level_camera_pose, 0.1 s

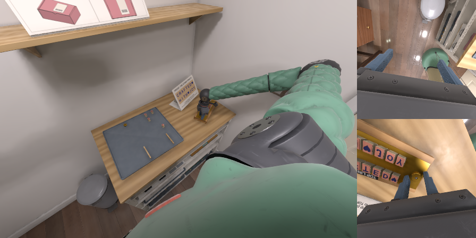R 185 733 655, 0 100 0, 16 0 -99, 34. L -685 498 -29, 0 100 0, 78 0 62, 110. Base. Head -38 49. Camera 782, 0 76 65, 100 0 0
R546683414500600500516500401034 L329624243500600500578500562110 B500500500 E500500

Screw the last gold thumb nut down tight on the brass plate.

R546680414 E501500
